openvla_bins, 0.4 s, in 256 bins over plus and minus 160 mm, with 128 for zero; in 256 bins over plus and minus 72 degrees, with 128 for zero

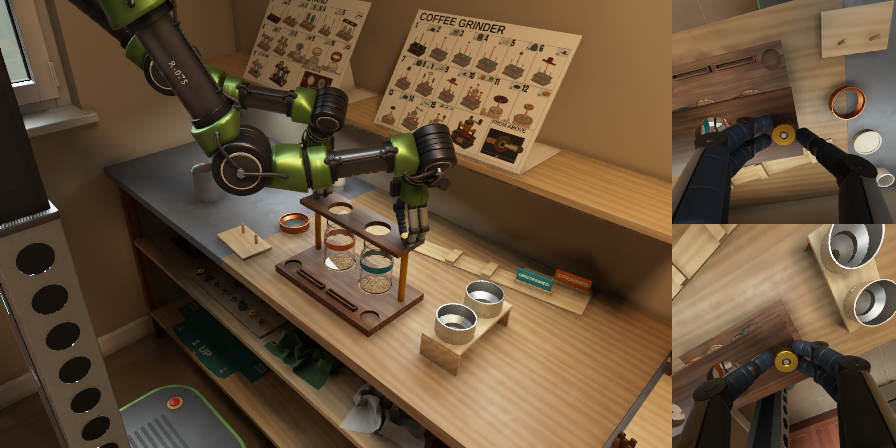R 154 22 1121, 0 86 52, 34 49 -81, 21, tips 0 -20 145, 12 18 146, -12 20 146. L -45 -88 1300, -1 86 51, -43 -47 77, 25, tips 0 22 145, 12 -21 147, -12 -21 147. Base. Camera 1623, 0 -85 -52

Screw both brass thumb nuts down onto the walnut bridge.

127 128 128 128 122 124 42 128 128 128 128 128 128 128 128 128 128 128 128 129 121 124 51 128 128 128 128 128 128 128 128 128 128 128 128
